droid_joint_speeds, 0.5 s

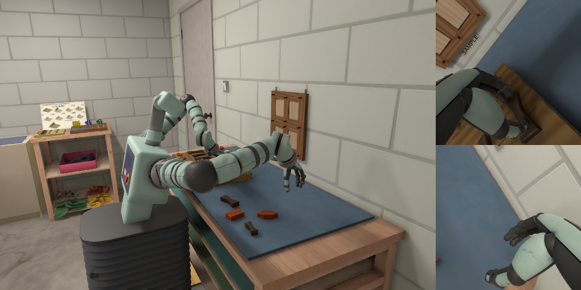R joints 114 116 -89 104 127 -71 17, 494 -458 150, 0 -4 -100, 97 26 -1, 50, tips 13 8 104, 17 70 106, 4 71 105. L joints 143 43 -106 127 95 -75 135, 435 -7 70, 1 -1 -100, -99 11 -1, 40, tips 13 -15 104, 18 -68 105, 3 -67 105. Torso joints 140. Base. Camera -120 -1194 568, 39 88 -27, 91 -41 -3

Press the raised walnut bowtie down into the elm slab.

[0.00, -0.01, 0.00, -0.01, 0.00, 0.00, 0.00, 0.38, 0.000, 0.000, 0.000, 0.000, 0.000, 0.000, 0.000, 0.000, 0.000, 0.00, 0.00, 0.00, 0.00, 0.00, 0.00, -0.01, 0.29, 0.000, 0.014, 0.000, 0.000, -0.007, 0.001, 0.000, -0.008, 0.002, -0.001, 0.000, 0.000, 0.000]
